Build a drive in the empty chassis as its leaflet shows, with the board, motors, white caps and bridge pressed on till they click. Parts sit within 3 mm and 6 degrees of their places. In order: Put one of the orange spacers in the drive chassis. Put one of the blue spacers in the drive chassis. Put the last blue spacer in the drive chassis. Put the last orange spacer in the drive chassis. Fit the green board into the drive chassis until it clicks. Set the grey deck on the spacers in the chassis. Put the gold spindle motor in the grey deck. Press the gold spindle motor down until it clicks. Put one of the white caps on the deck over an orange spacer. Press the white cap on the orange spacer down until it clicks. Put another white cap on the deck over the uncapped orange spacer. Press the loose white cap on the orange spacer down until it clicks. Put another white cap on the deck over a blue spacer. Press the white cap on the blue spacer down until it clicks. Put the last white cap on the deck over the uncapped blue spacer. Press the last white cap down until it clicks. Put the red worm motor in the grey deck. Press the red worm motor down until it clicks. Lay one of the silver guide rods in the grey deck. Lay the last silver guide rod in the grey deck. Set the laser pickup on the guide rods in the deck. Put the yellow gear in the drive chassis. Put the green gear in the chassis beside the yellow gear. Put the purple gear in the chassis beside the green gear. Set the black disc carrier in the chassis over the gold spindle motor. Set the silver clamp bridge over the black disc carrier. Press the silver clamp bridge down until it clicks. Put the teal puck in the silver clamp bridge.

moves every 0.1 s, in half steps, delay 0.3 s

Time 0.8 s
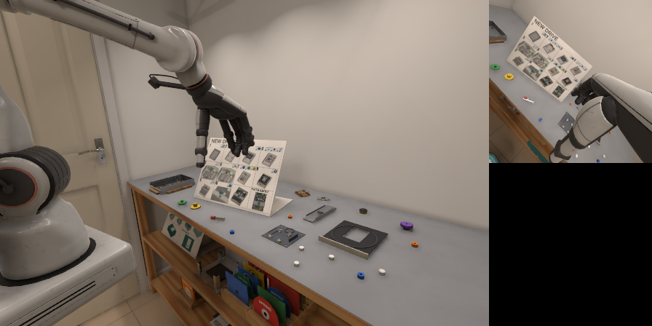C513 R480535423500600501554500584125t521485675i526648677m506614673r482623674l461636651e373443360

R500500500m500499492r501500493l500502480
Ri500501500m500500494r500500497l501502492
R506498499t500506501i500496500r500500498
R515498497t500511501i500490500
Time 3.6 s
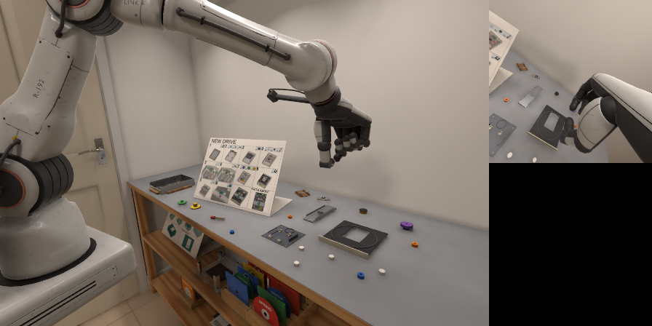C513 R560545410508599510572487568008t525545653i526586655m509562603r486557592l470556583e437454370

R569526487501508494500
R566526489501508494500
R566530489503506495500
R564534489504506493500
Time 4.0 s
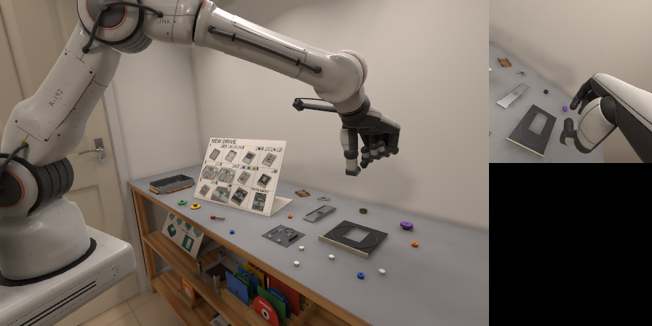C513 R576550407511599511575485565012t524543655i525590656m509562605r486557594l469556585e449462369

R562538488502506492500
R560540490501506494500
R558546491501506494500
R554552490501506494500
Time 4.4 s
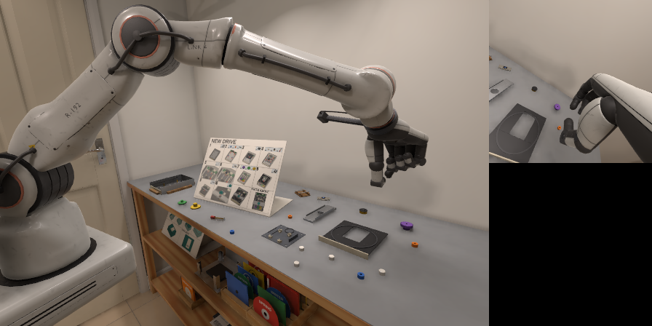C513 R591558405513598512577482561012t524543655i525590656m509562605r486557594l469556585e460474369

R545558492501506494500
R536564494
R526560496501502496500
R515552497501502496500
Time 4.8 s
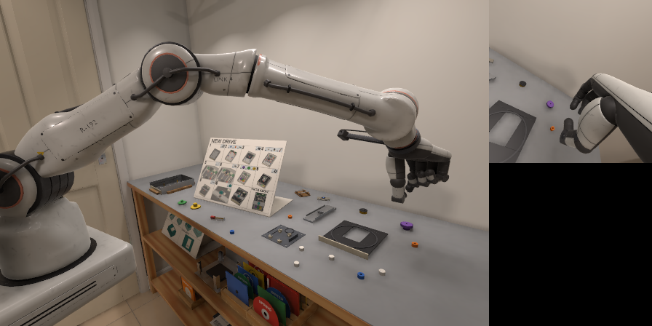C513 R604568403516598512579480558012t524543655i525590656m509562605r486557594l469556585e470489368

R506538499
R501528502
R500516502
hold
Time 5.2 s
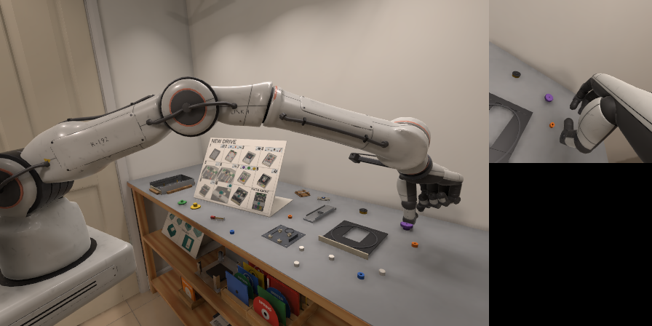C513 R611582401517598513580479556012t524543655i525590656m509562605r486557594l469556585e476502368

hold
hold
hold
hold
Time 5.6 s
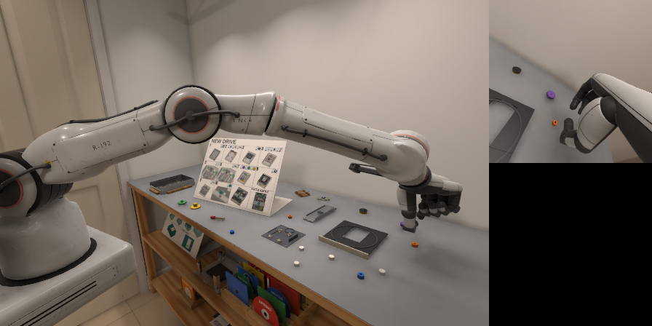C513 R611586402518598513580478556012t524543655i525590656m509562605r486557594l469556585e476504368

hold
R496494499
hold
R496494499
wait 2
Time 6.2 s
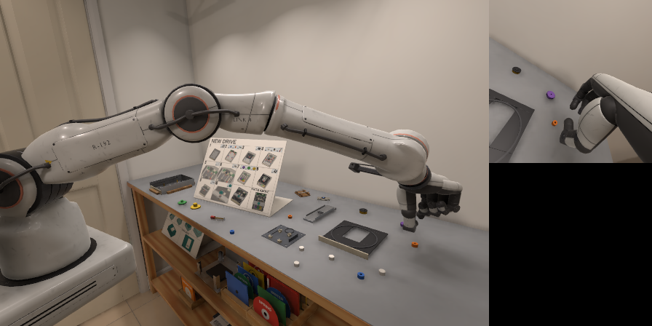C513 R611586402518598513580478556012t524543655i525590656m509562605r486557594l469556585e476504368

R498510501
R500524502
R501546502
R501556502
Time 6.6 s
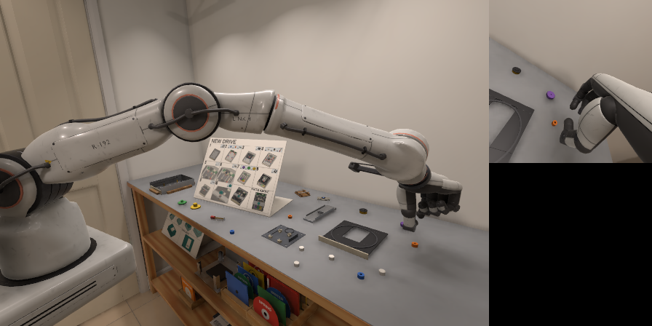C513 R611586401518598513580478556012t524543655i525590656m509562605r486557594l469556585e476503368

R500552502500500498500
R500534500
R498514500
R496502499
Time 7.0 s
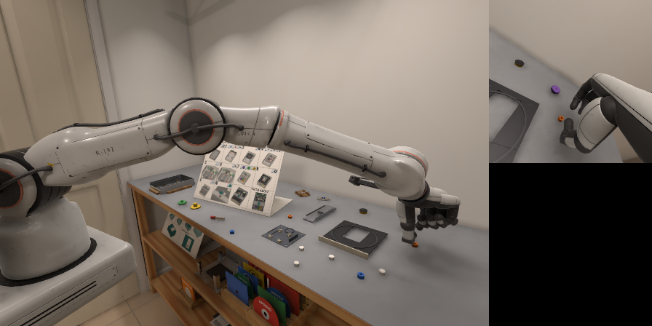C513 R612596402518598513580478556012t524543655i525590656m509562605r486557594l469556585e478510368

hold
hold
R503500505
R508502510502502500500
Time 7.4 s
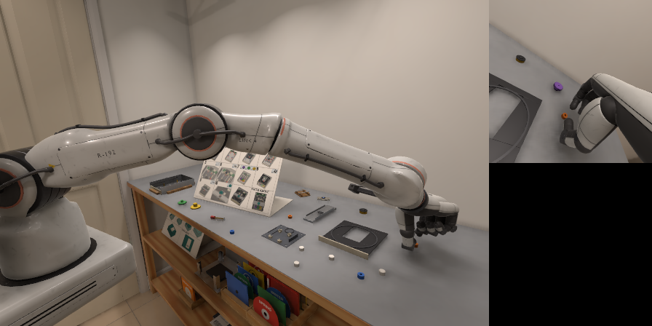C513 R612600402519597513580477556012t524543655i525590656m509562605r486557594l469556585e478512368

R506508510
R501508502
hold
hold
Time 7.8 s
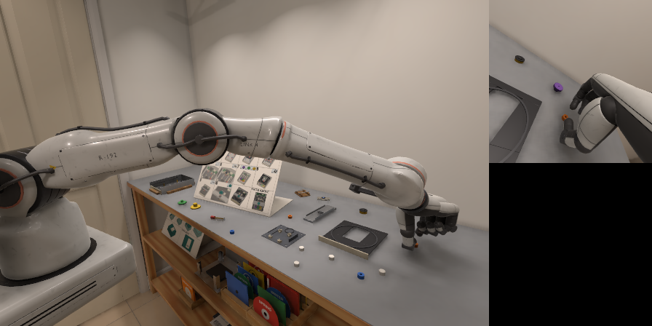C513 R613601404518597513580477555012t524543655i525590656m509562605r486557594l469556585e479515369

hold
R496500499
R496502499
R496504499
R498504500
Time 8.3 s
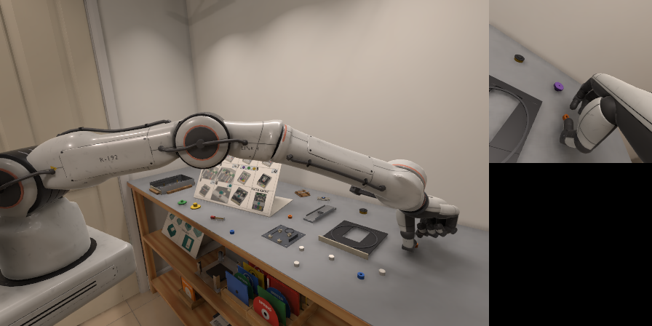C513 R613602404518597513580477555012t524543655i525590656m509562605r486557594l469556585e479516369

R498504500
R498502500
R498502500
R498504500
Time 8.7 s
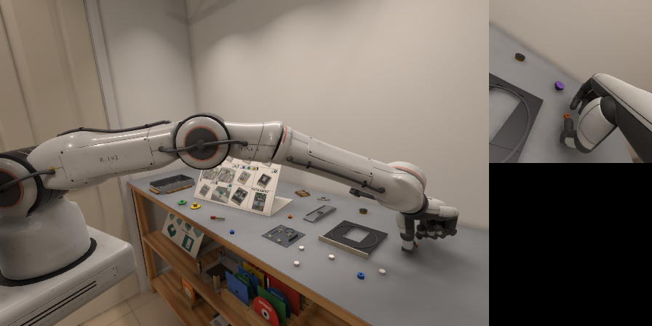C513 R613603404518597513580477555012t524543655i525590656m509562605r486557594l469556585e479517369

R496504499
R496504499
R498496500
hold
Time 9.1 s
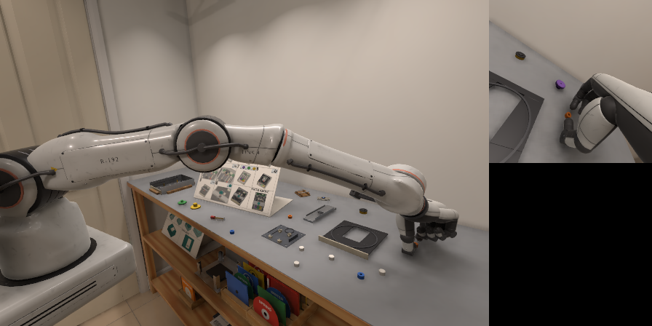C513 R613604404518597513580477555012t524543655i525590656m509562605r486557594l469556585e479518369

hold
hold
hold
hold
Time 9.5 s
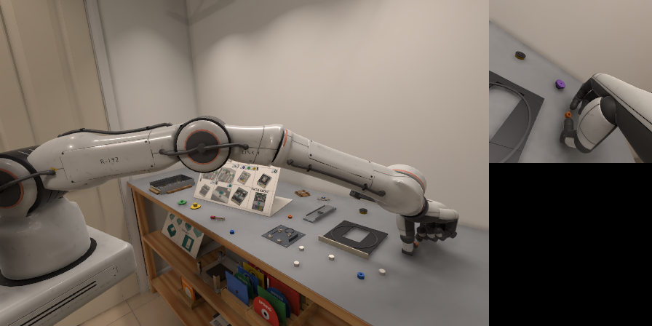C513 R613604404518597513580477555012t524543655i525590656m509562605r486557594l469556585e479518369

R496498501498498500500
R494498501t500503500i500497500
Rt500505500i500495500
R496498499500500498500
Rt500503500i500495500
Rt500502500i501495500
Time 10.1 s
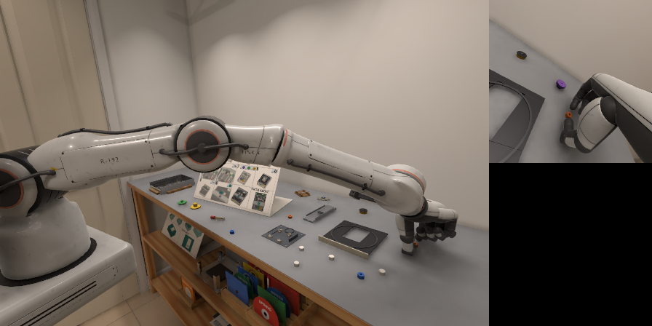C513 R613605404518597513580478556011t524544655i525590656m509562605r486557594l469556585e479518369

Rt500502500i501495500
Rt500503500i501495500
Rt500504500i500495500
Rt500499500i499500500
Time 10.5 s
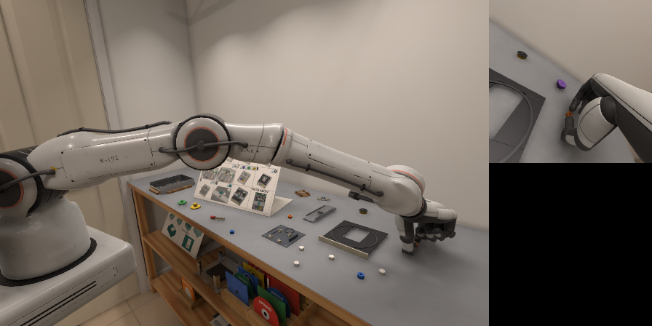C513 R613605404519597513580477556003t524549655i525584657m509561605r486557594l469556585e479517369

Rt501501498i500498498m500500499r500500499l501500499
Rt501502498i501497498m500500496r500500496l501500496
Rm500500495
Rm500500495r500500496l501501496
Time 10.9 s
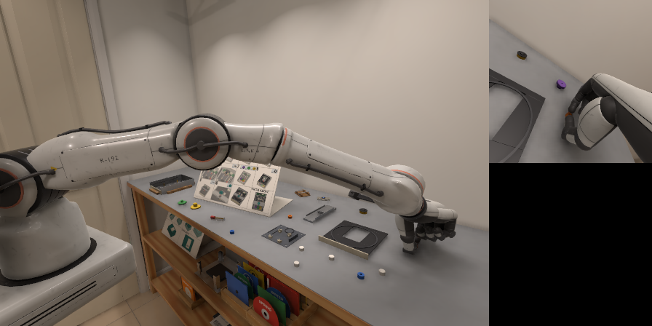C513 R613604404519597513580477556000t524550655i526580657m509561605r486557594l469556585e479517369

Rm500500495r500500496l501501496
Rm500500496r500501496
R498494500m500501496r500501497l500501497
R498482500
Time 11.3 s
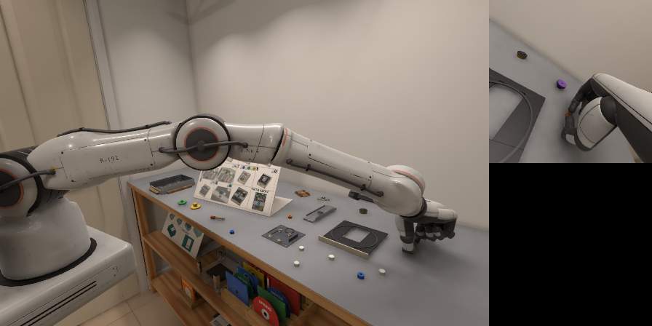C513 R613605404519597513580477556000t525550654i526579656m509562600r486557590l470556581e479517369

R496466501t500503499i500497499r500502498
R491444502
R486426507
R474406516500498500500
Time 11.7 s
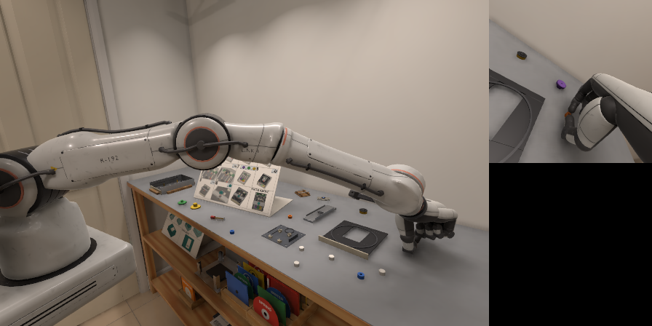C513 R613604404519597513580477556000t525550654i526579656m509562595r486558585l470558577e479517369

R457398525500496502500
R442396536500494502500
R430406543500494502500
R421420549500494502500r499500499
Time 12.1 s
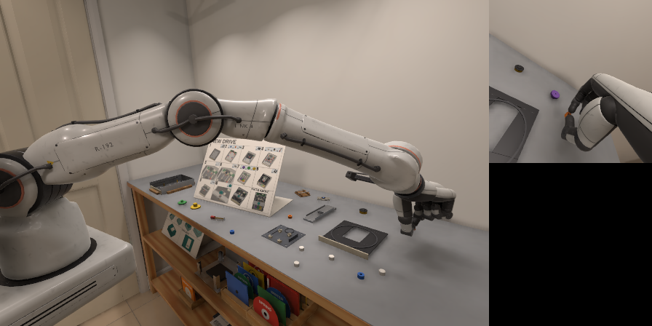C513 R610589405520597513579476556000t525551654i526579657m509563594r486559584l470558576e476503370

R416428552500492502500
R411436555500492502500
R406442558499492504500
R403448561499492504500
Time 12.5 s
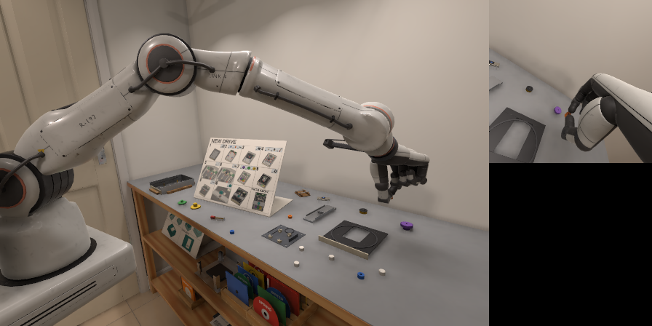C513 R597569414520597514577476559000t525551654i526579656m509563594r486559584l470558576e464480373

R401454561501492502500
R401460561501492502500
R399464562499492504500
R398468564499490504500
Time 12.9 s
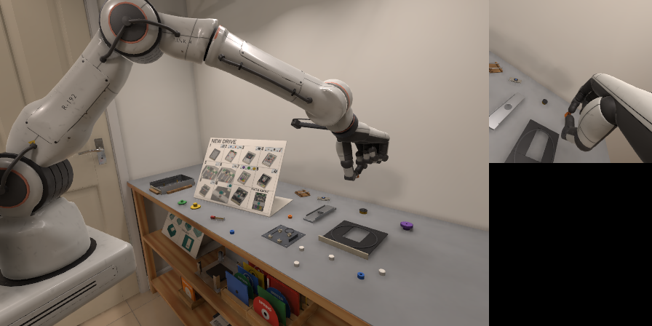C513 R577557426519597514574476562000t525551654i526579656m509563594r486559584l469558576e449463376

R397472564500490502500
R398476564500492502500
R398478566501492502500
R396482566501490502500
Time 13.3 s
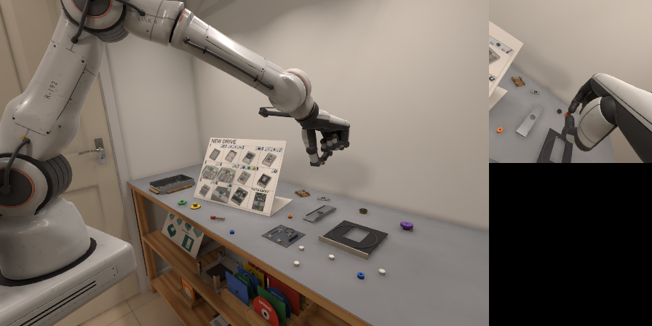C513 R559550437518597515572476566000t525551654i526579656m509563594r486559584l469558576e434453378

R396484566500490502500
R396486566500492502500
R398490564501492502500
R398492564501492502500
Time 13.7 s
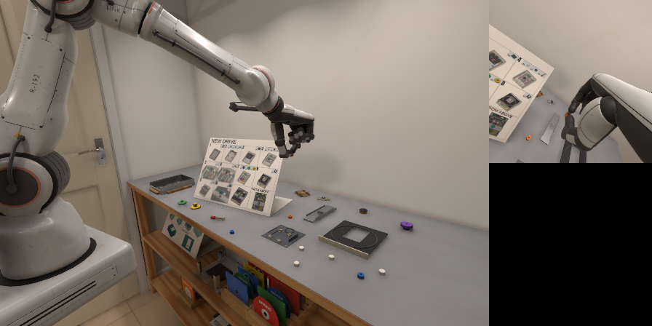C513 R537545451517597516568476569000t525551654i526579656m509563594r486559584l469558576e419446378

R398494564500492502500
R397496564500490502500
R398498564501490502500
R406500560501492502500
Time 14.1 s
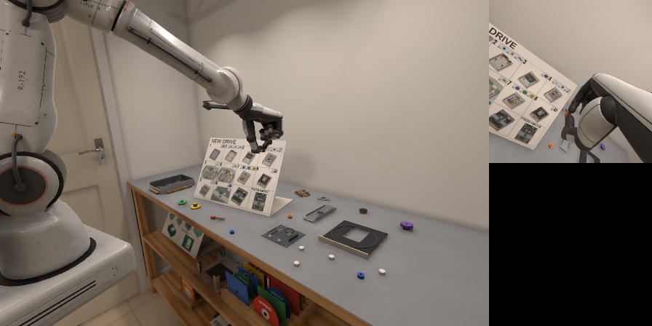C513 R512542466516597517564476573000t525551654i526579656m509563594r486559584l469558576e407443377

R413502554500494502500
R427502547501494502500
R437502541501494502500
R445502534501496502500
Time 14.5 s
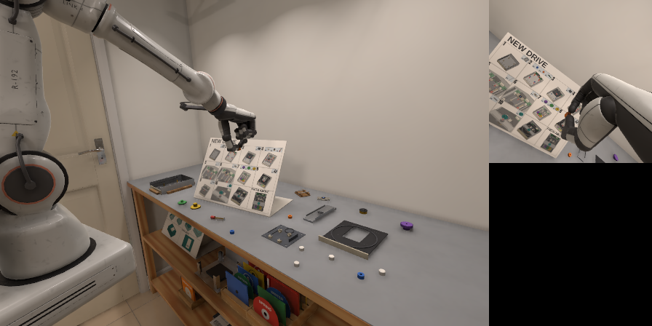C513 R490543480515597518559477577000t525551654i526579656m509563594r486559584l469558576e400442375

R449502531501496502500
R452504530
R454504528500496500500
R455504526500496500500
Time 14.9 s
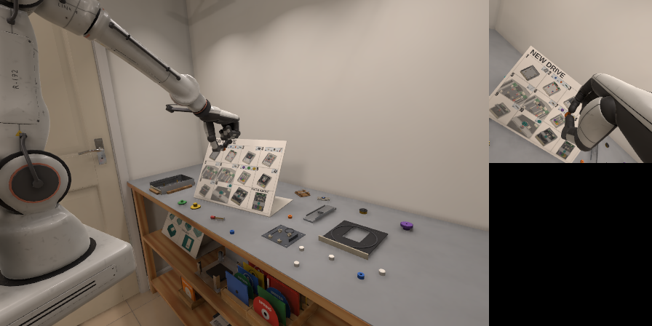C513 R477544488514597518556477579000t525551654i526579656m509563594r486559584l469558576e397442374

R455506526t500502500r500500501
R454508528502498500500m500500501l501500501
R452510528502496500500m500500502r500500501
R450512529501494502500r500500501
